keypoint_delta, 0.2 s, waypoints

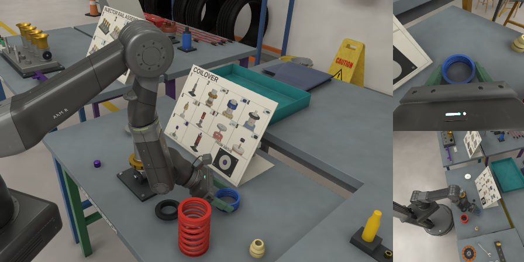R 110 703 750, 82 57 -1, -1 0 -100, 74. Base. Camera 724, 1 52 85, 100 -2 0

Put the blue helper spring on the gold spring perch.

R496467500501501489501501509 B500500500
